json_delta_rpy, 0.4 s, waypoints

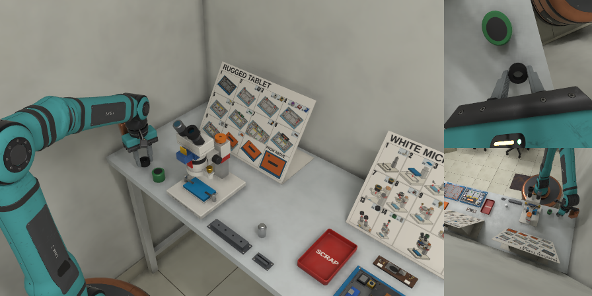R 482 274 37, 0 0 -100, -100 9 0, 36. Base. Camera 28 -745 934, 49 61 -62, 77 -64 -3

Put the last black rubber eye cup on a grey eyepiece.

{"arm": {"position": {"x": -0.1, "y": -41.9, "z": 165.5}, "rotation": {"roll": 0.5, "pitch": -6.3, "yaw": 3.1}, "grip": 0.28}, "base": {"forward": 0.1, "left": 0.1, "turn_left": 0.0}}
